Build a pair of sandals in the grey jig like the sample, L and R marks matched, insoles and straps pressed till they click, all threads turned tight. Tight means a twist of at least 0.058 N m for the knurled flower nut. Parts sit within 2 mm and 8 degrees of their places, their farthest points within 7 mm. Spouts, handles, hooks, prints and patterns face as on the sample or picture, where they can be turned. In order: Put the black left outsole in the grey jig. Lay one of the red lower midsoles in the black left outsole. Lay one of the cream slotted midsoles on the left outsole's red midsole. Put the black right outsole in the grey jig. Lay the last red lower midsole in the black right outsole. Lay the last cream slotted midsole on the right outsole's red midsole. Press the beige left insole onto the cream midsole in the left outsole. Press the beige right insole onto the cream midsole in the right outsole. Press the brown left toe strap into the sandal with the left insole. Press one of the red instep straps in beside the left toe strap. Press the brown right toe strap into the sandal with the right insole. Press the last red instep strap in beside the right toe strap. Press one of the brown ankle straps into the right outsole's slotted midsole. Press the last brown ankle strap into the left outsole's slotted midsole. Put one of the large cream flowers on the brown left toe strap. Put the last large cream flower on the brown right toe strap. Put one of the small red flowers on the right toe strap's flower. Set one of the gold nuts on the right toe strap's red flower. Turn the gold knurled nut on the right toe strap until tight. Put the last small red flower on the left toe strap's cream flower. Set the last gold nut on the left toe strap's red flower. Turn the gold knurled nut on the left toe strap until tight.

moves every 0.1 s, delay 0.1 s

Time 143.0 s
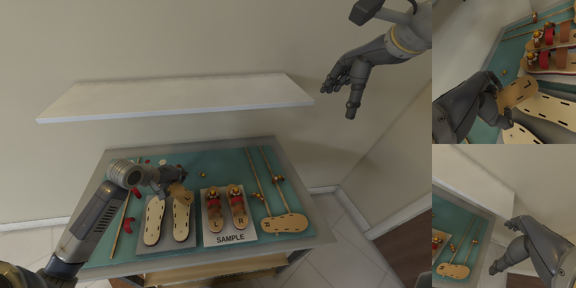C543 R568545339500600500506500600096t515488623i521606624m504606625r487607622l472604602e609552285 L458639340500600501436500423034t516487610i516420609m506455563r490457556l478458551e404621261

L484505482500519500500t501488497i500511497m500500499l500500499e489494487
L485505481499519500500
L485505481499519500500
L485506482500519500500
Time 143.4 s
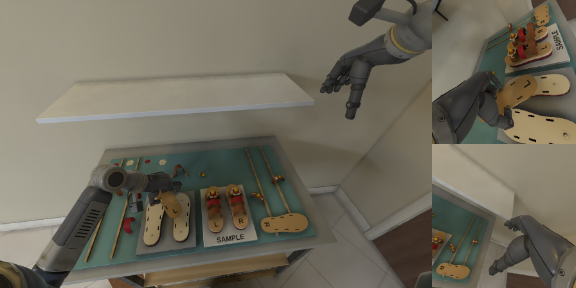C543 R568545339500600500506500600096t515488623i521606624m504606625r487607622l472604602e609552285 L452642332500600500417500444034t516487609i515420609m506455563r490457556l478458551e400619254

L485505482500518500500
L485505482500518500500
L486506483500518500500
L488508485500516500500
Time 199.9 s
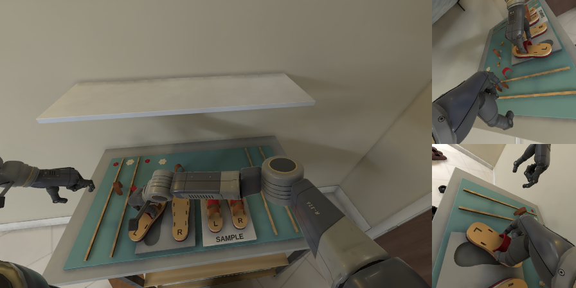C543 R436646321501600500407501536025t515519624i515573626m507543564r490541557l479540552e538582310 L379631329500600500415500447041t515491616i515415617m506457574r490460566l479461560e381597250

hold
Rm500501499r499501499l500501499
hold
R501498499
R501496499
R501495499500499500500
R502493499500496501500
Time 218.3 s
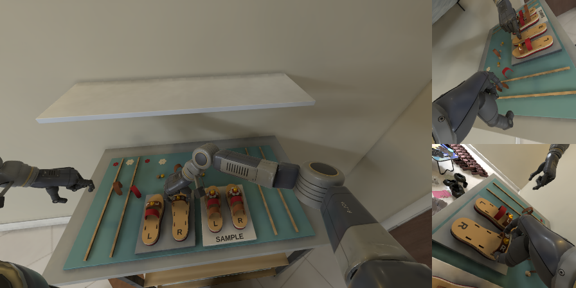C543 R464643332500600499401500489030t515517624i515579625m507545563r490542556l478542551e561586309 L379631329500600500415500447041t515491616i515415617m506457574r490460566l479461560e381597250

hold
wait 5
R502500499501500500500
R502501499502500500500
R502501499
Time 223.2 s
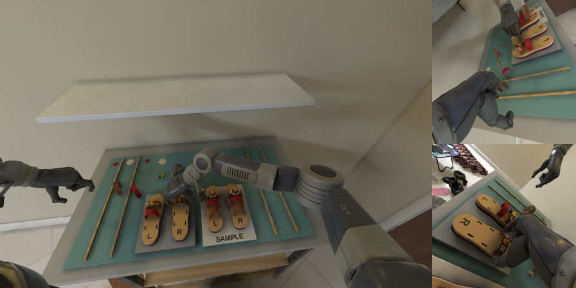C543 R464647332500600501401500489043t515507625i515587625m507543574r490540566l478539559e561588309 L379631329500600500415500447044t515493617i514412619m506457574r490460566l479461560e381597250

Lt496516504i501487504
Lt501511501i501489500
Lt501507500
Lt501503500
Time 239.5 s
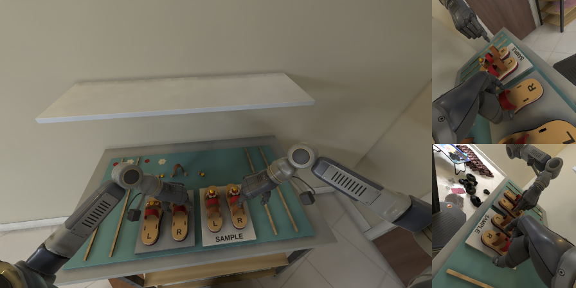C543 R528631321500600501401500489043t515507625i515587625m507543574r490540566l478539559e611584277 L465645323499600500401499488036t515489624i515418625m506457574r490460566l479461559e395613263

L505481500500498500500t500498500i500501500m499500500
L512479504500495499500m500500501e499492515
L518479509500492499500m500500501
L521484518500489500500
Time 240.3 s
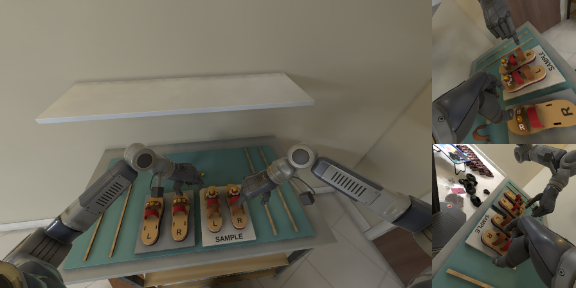C543 R528631321500600500401500489043t515507625i515587625m507543574r490540566l478539559e611584277 L474634338499600500406499465034t515487624i515420625m506457575r490460566l479461559e398608278

L483510543501490499500
L478512542501492500500
L476513540501493500500
L475513539501493500500
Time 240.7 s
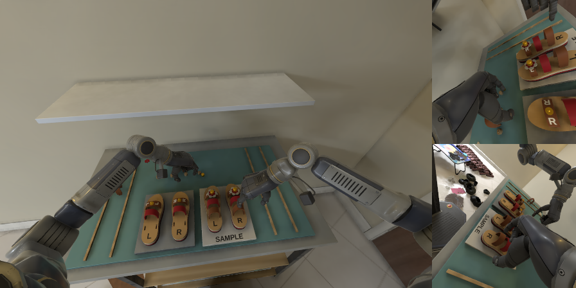C543 R528631321500600501401500489043t515507625i515587625m507543574r490540566l478539559e611584276 L467639357500600500412500452034t515487624i515420625m506457575r490460566l479461559e400606284

L475513537500493500500
L478512532500495500500e505491513
L482510525501496500500e504492512
L487506517
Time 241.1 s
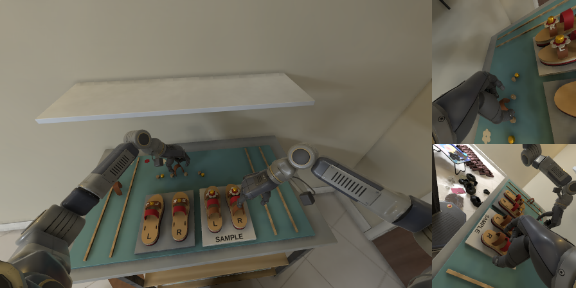C543 R528631321500600501401500489043t515507625i515587625m507543574r490540566l478539559e611584276 L457645372500600499417500444034t515487624i515420625m506457575r490460566l479461559e402603290

L492503510501498500500
L497501504
hold
hold
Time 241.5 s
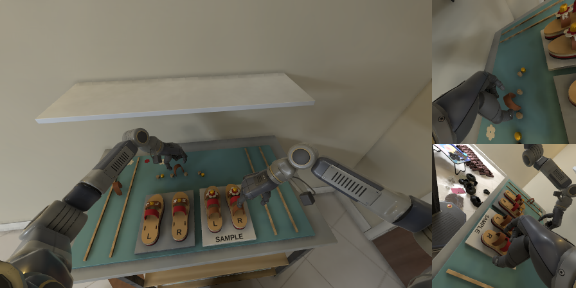C543 R528631321500600501401500489043t515507625i515587625m507543574r490540566l478539559e611584276 L454646377501600500418501442034t515487624i515420625m506457575r490460566l479461559e403602292

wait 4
L500503498
L500507498500500501500
L499511498
L500512498t500496500i500504500
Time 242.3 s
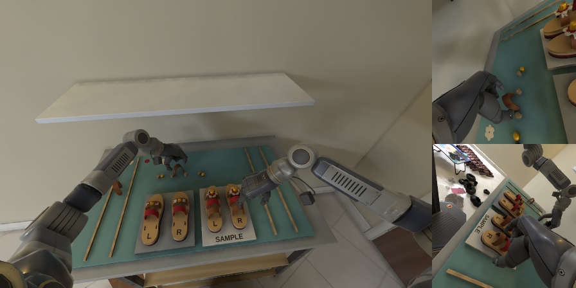C543 R528631321500600501401500489043t515507625i515587625m507543574r490540566l478539559e611584276 L454648376500600500418500442034t515487624i515420625m506457575r490460566l479461559e404602292

L500510499t500495500i500505500
L500506499t500495500
Lt500496500i500504500
Lt500497500i500504500
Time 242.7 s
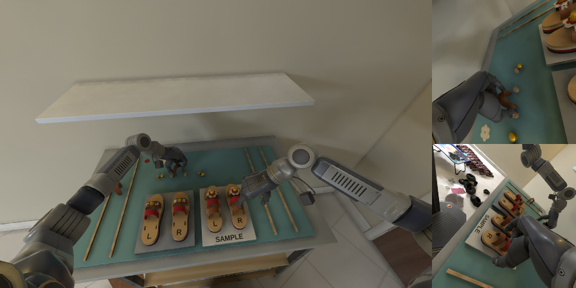C543 R528631321500600501401500489043t515507625i515587625m507543574r490540566l478539559e611584276 L454652376500600500418500442027t515482624i515424625m506457575r490460566l479461559e405604291

Lt500497500i500504500
Lt500497500i500504500
Lt500500501i500501500
Lt500495499i500505499m500500499r500500499
Lt501487498i502512498m500500497r500500497l500500498
Lt501482496i502517496l501500497
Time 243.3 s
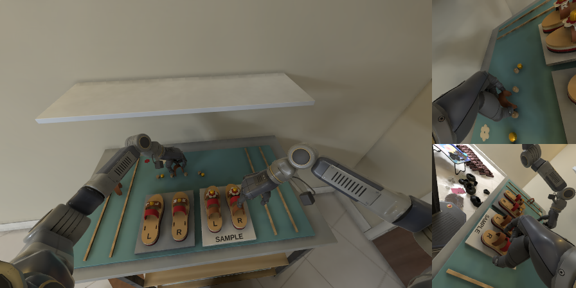C543 R528631321500600501401500489043t515507625i515587625m507543574r490540566l478539559e611584276 L454652376500600500418500442023t515480625i515428625m506457574r490460566l479461559e405604291

Lm500500497r500500497
Lt501481495i502518495m500500497r500500497l501499497
Lm500500497
Lm500500497r499500497l500500498
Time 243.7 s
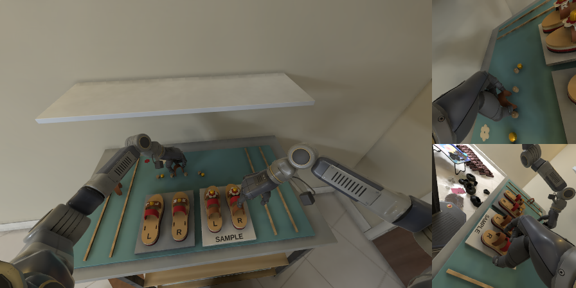C543 R528631321500600501401500489043t515507625i515587625m507543574r490540566l478539559e611584276 L454652376500600500418500442020t515478624i515429625m506457570r491460562l479461556e405604291

Lm500500497r499500497l500500498
hold
L500498499t502482496m500500497r500499498l500499498
L500496499
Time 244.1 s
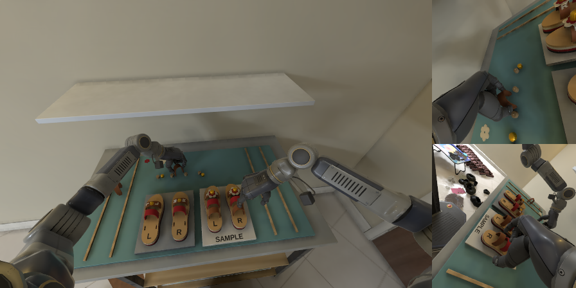C543 R528631321500600501401500489043t515507625i515587625m507543574r490540566l478539559e611584276 L454652376500600500418500442020t515477624i516429625m506457567r490460559l479460553e405604291

L501491496
L501486492500501500500m500499498r500499499l500499499
L502482484500502500500
L504479475500503500500
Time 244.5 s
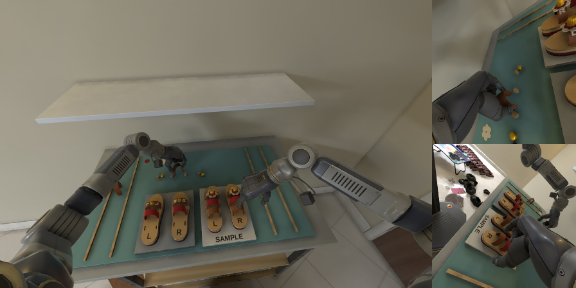C543 R528631321500600500401500489043t515507625i515587625m507543574r490540566l478539559e611584276 L454649375500600500418500443020t515478624i516429625m506456564r490459557l478459552e403604290

L505478465500505500500m500499499r500499499e486500484
L506478459499506500500
L507478455499506500500
L508477454499507500500
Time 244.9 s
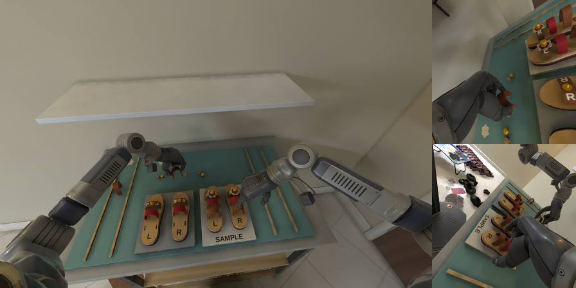C543 R528631321500600500401500489043t515507625i515587625m507543574r490540566l478539559e611584276 L456640361500600500415500448021t515478624i516429625m506455562r490458556l478459551e398604283

L508477454500508500500e489501482
L508477455500508500500
L507481454499509500500
L508486453499510500500
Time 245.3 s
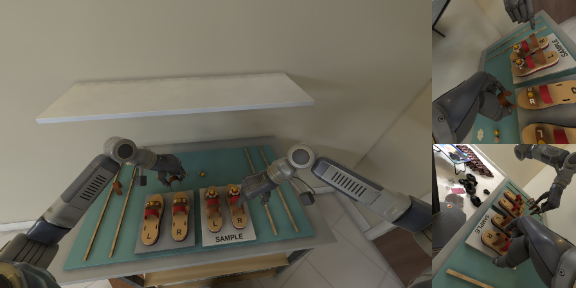C543 R528631321500600500401500489043t515507625i515587625m507543574r490540566l478539559e611584277 L459630342499600501409500458021t515478624i516429625m506455562r490458556l478459551e393606274

L509496454499512500500
L510506456499514500500e499508480
L509515463499514500500e501509480
L507521471499513500500e504511481
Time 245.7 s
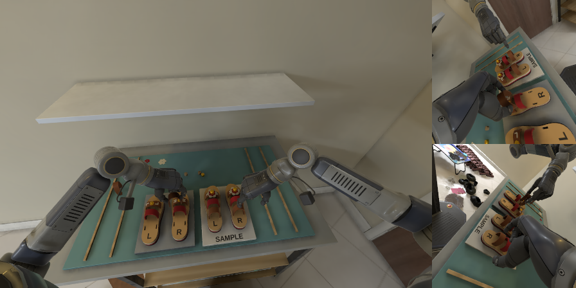C543 R528631321500600500401500489043t515507625i515587625m507543574r490540566l478539559e611584277 L463628322499600501403500474021t515478624i516429625m506455562r490458556l478459551e392609266

L505523481499510500500e505510485
L503521490500507500500e504507490
L501515496500504500500
L500509498
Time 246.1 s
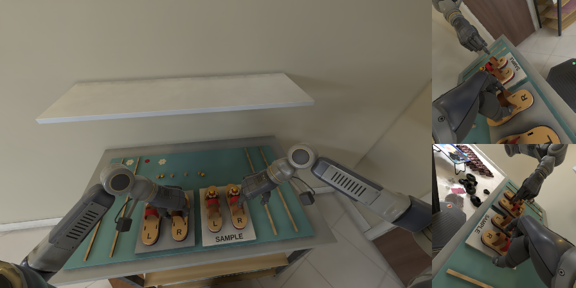C543 R528631321500600501401500489043t515507625i515587625m507543574r490540566l478539559e611584277 L465638314499600500401499489021t515478624i516429625m506455562r490458556l478459551e394613259

L500504499
hold
hold
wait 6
L500500499501499500500
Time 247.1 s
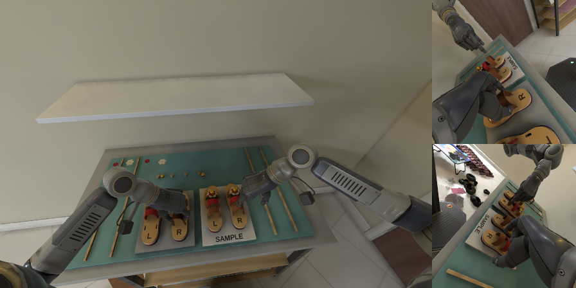C543 R528631321500600501401500489043t515507625i515587625m507543574r490540566l478539559e611584277 L465640313499600500400499490021t515478624i516429625m506455562r490458556l478459551e394614258

L500501499
L500502499500499499500
L500502499
L500502499
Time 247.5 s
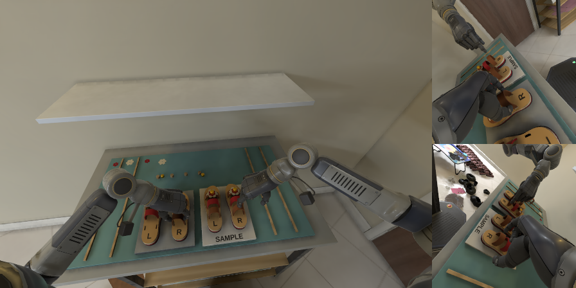C543 R528631321500600501401500489043t515507625i515587625m507543574r490540566l478539559e611584277 L465641314500600501401500489021t515478624i516429625m506455562r490458556l478459551e395615256

L500502499
L500504499
L500505499
L500506499
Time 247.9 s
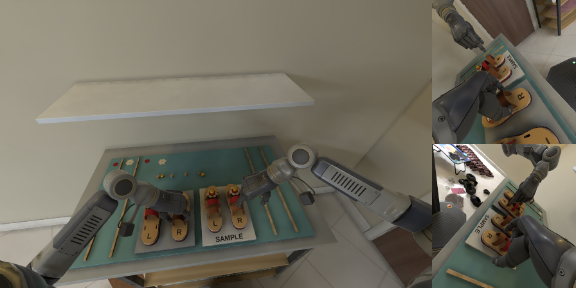C543 R528631321500600501401500489043t515507625i515587625m507543574r490540566l478539559e611584277 L465642313500600501401500489021t515478624i516429625m506455562r490458556l478459551e395615256

L500505499
L500503499
hold
hold
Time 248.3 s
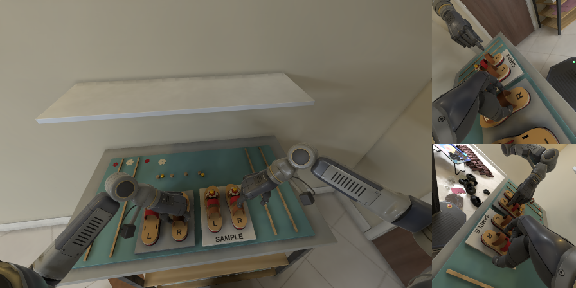C543 R528631321500600501401500489043t515507625i515587625m507543574r490540566l478539559e611584277 L465644313500600500401500489021t515478624i516429625m506455562r490458556l478459551e396616255

L500502499t503478494i503522494m500500501r499499500
L500504499t504467489i504532489
L500506499t504466488i504533488
L500508499t504465487
L500510499i505533487
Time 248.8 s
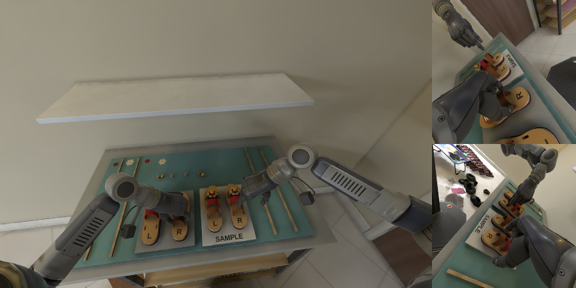C543 R528631321500600501401500489043t515507625i515587625m507543574r490540566l478539559e611584277 L465645314500600501401501488020t516477624i519429625m506455563r490457556l478459551e396616255

L500512497
hold
L499510500500500501500
hold
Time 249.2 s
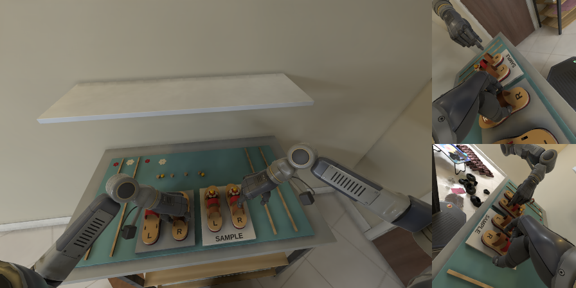C543 R528631321500600501401500489043t515507625i515587625m507543574r490540566l478539559e611584278 L466645314501600501401501489021t514478624i514430625m506455563r490457556l478459551e396616255

hold
L499507500t503473492i504525492
L499503500t501490498i501509498
L499500500t500501500i500499500
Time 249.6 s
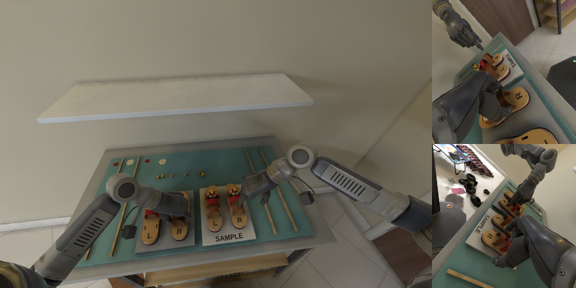C543 R528631321500600501401500489043t515507625i515587625m507543574r490540566l478539559e611584278 L466645314500600501401500489021t514478624i514430625m506455563r490457556l478459551e396616255

L499498500
L499497500t500502500i500499500
Lt500502500i500498500
Lt500507500i500493500m500501502r500501502l500501501
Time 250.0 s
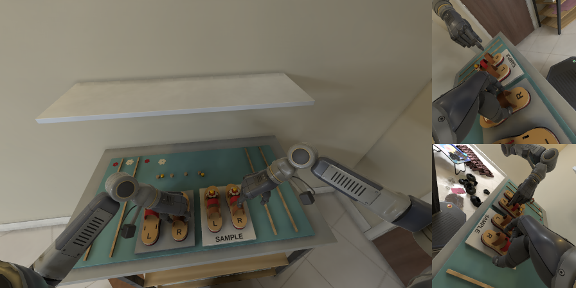C543 R528631321500600500401500489043t515507625i515587625m507543574r490540566l478539559e611584277 L465644314500600501401500489024t514480624i514427625m506455563r490457556l478459551e396616255

Lt501506500i501493500m500501505r500502503
Li501496500m500500506r501503504l501502505
Lm500500506r500501506l501501504
Lm500501505
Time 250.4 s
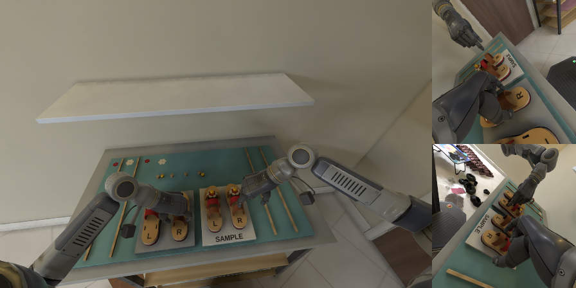C543 R528631321500600501401500489043t515507625i515587625m507543574r490540566l478539559e611584277 L465644314500600501401500489033t515486624i515421625m506455569r490460560l478461555e396616255

Lt500500501m500501504r500499503l500500502
Lr500500502
Lr500500502l500500502
Lm500500501
Ll500500502
L500499499
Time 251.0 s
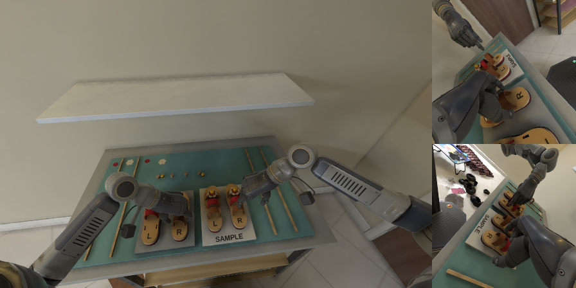C543 R528631321500600501401500489043t515507625i515587625m507543574r490540566l478539559e611584277 L465644314500600501401500489033t515486625i515421625m506457574r490459565l478461558e396616255

L500496499l501500501
L500491499i500499501
L498485500500499500500
L496480501500497500500
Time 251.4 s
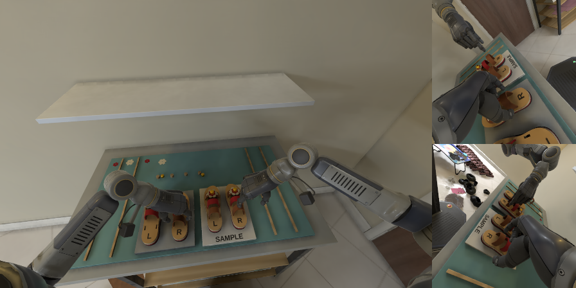C543 R528631321500600501401500489043t515507625i515587625m507543574r490540566l478539559e611584277 L465642314500600501401500489033t515486625i515420625m506457574r490459566l479461560e396615255

L492479503500494500500
L487481506500491500500
L481486509500487500500
L477492511500483500500
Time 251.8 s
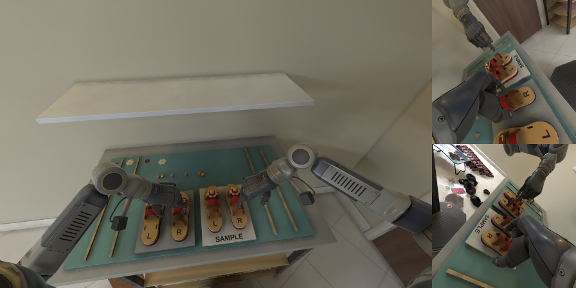C543 R528631321500600501401500489043t515507625i515587625m507543574r490540566l478539559e611584277 L461633316500600501402500478033t515486625i515420626m506457574r490459566l479461560e393613257

L475497512500482500500e497499486
L475500513500482500500
L475502513500482500500
L475502513500482500500
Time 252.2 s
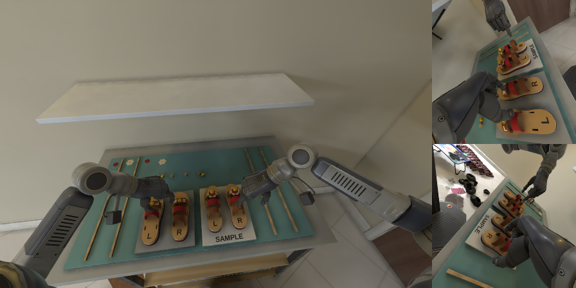C543 R528631321500600501401500489043t515507625i515587625m507543574r490540566l478539559e611584277 L450632322500600500412500453033t515486625i515420626m506457574r490459566l479461560e393613252

L475502512500481500500
L475503512500481500500
L475503513500482500500
L475503513500482500500
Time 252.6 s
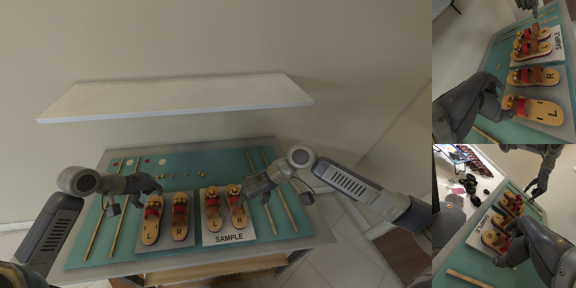C543 R528631321500600501401500489043t515507625i515587625m507543574r490540566l478539559e611584277 L439634328500600500429500430033t515486625i515420626m506457574r490459566l479461560e394615247

L475503512500482500500
L475503512501482501500e500501497
L475502513501482501500e499500499
L475502513500482500500
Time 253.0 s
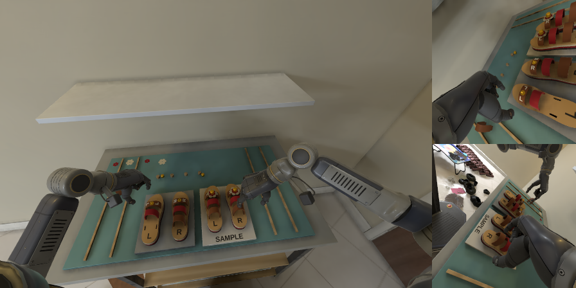C543 R528631321500600501401500489043t515507625i515587625m507543574r490540566l478539559e611584277 L428635334500600500450500413033t515486625i515420626m506457574r490459566l479461560e395616245

L476502513500481500500
L476503512500481500500
L475503512500482500500
L475503513500482501500
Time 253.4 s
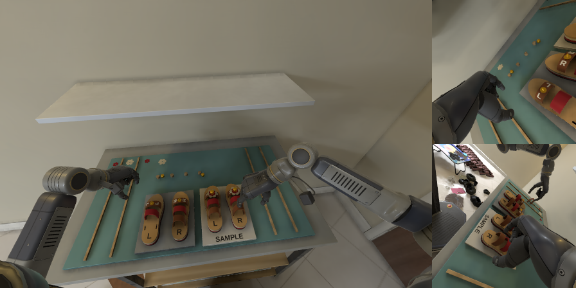C543 R528631321500600501401500489043t515507625i515587625m507543574r490540566l478539559e611584277 L417636340501600500477500403033t515486625i515420626m506457574r490459566l479461560e396616245

L475503513500482501500
L476503512500482500500
L475502512501482500500e498497508
L476502513501482501500
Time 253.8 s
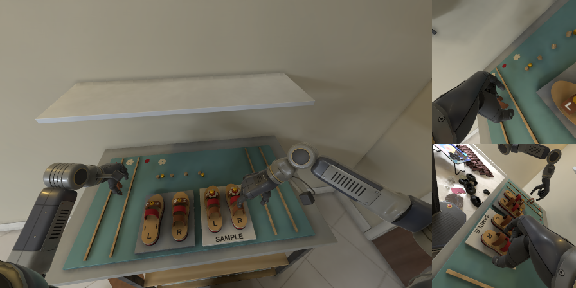C543 R528631321500600501401500489043t515507625i515587625m507543574r490540566l478539559e611584277 L407638346501600500504499400033t515486625i515420626m506457574r490459566l479461560e396617248

L476503512500482501500
L478505511500483500500
L481506509500486500500
L486506507500490500500
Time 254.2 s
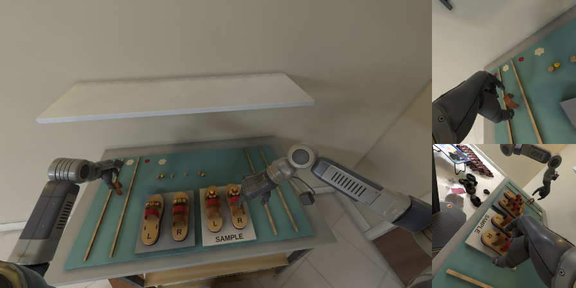C543 R528631321500600501401500489043t515507625i515587625m507543574r490540566l478539559e611584277 L396640351500600500529499404033t515486625i515420626m506457574r490459566l479461560e396616253

L493506504500494501500
L497505501501497501500
hold
L500500498500500500500
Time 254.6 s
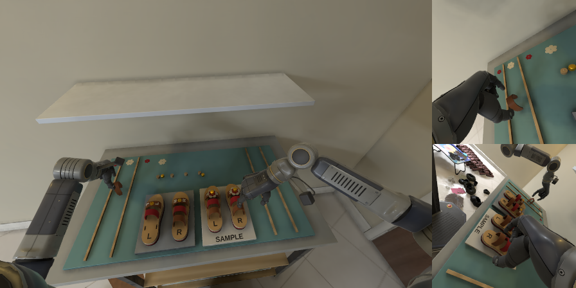C543 R528631321500600501401500489043t515507625i515587625m507543574r490540566l478539559e611584277 L393643353500600500537500407033t515486625i515420626m506457574r490459566l479461560e397616255

hold
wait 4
L500502499
L500506499
L501512499
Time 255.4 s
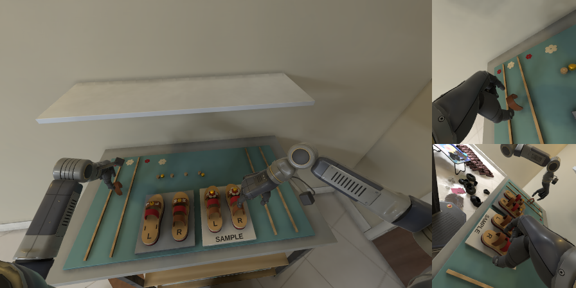C543 R528631321500600501401500489043t515507625i515587625m507543574r490540566l478539559e611584277 L393643353500600500537500407033t515486625i515420626m506457574r490459566l479461560e397617254

L501516499
L501516498e504504496
L500514499t501496500i500504500e503503496
L500510499t501495500i500505500e503502498
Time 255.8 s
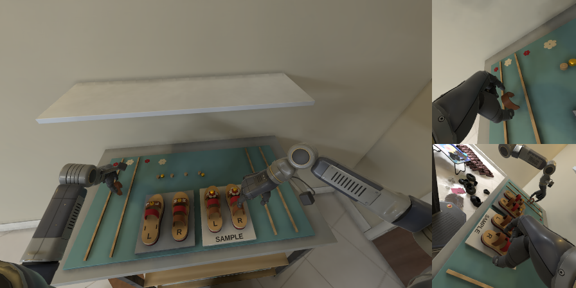C543 R528631321500600500401500489043t515507625i515587625m507543574r490540566l478539559e611584277 L393649353500600500537500407033t515486625i515420626m506457574r490459566l479461560e399619253

L501506499t500495500i500505500e502502499
Lt500495500i500506500
Lt500495500i500506500
Lt500496500i500507500
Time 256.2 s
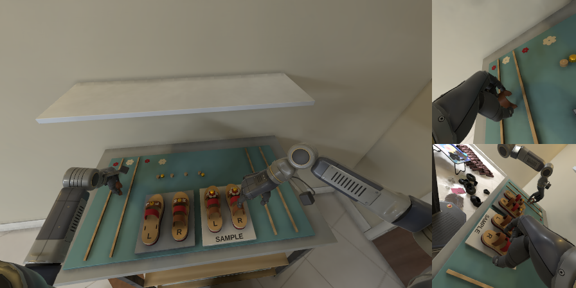C543 R528631321500600500401500489043t515507625i515587625m507543574r490540566l478539559e611584277 L393652353500600500537500407025t515481625i515426626m506457574r490459566l479461560e400619252

Lt500497499i500505499
Lt500490497i501511497m500500498r500500498l500500498
Lt501482495i502517495m500500497r500500497
Lt501480495i502518495m500500497l501500497
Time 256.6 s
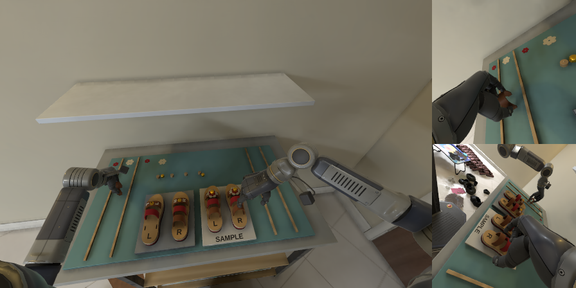C543 R528631321500600501401500489043t515507625i515587625m507543574r490540566l478539559e611584277 L393652353500600500537500407022t515479624i515429625m506456573r490459565l479461558e400619252

L500498499m500500497r500500497
L500496499t502481496m500500497r500500497l501500498
L502491498500501500500m500500497l500500498
L504487496500503500500m500500497r500500497l500500498
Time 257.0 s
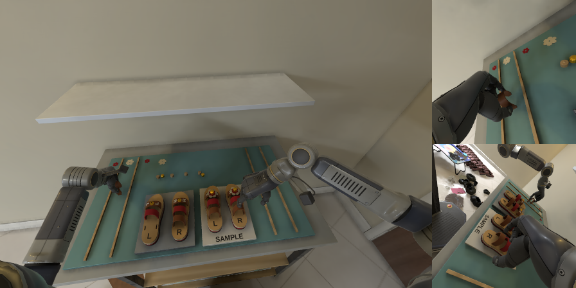C543 R528631321500600501401500489043t515507625i515587625m507543574r490540566l478539559e611584277 L393651353500600500537500407021t515479624i515430625m506456569r490460561l479460556e400619252

L507485493500507500500
L510485490500511500500i503518495m500500497r500499497l500499498
L513487487500515500500
L515489486500517500500m500500497r500499498l500499498
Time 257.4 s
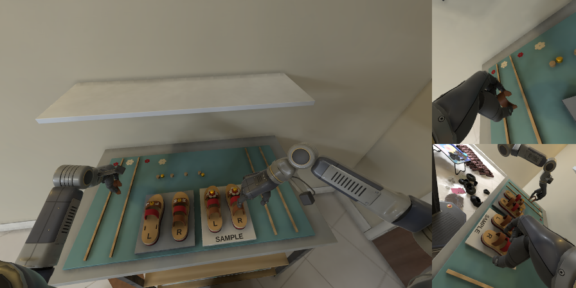C543 R528631321500600500401500489043t515507625i515587625m507543574r490540566l478539559e611584277 L397645350500600500525500403021t515479624i515430625m506456566r490459558l479460553e398618251

L516490485500518500500e495496488
L517491485500518500500e494495489
L517491484500518499500m500499499r499499499l500499499
L517491484500518499500
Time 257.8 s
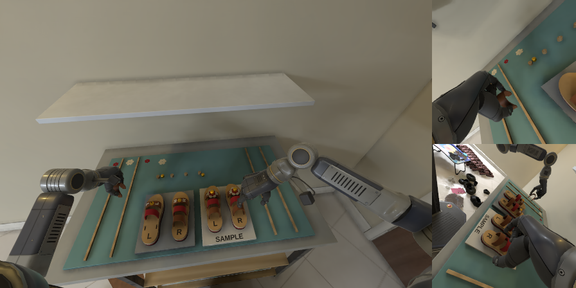C543 R528631321500600501401500489043t515507625i515587625m507543574r490540566l478539559e611584277 L404641344499600500498500400021t515479624i515430625m506456563r490459557l478459552e397617246

L517490485500518500500
L516490485500519500500
L516490484500519500500
L517491484500518500500
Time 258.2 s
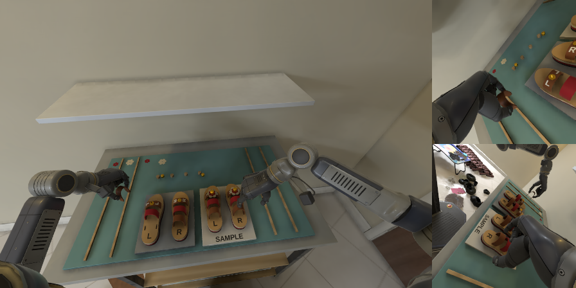C543 R528631321500600500401500489043t515507625i515587625m507543574r490540566l478539559e611584277 L411637337499600500470500405021t515479624i515430625m506455563r490458556l478458551e395616242

L517491484500518499500e492492498
L516491485499518499500e491491499
L516490485499518500500
L517490485500518500500
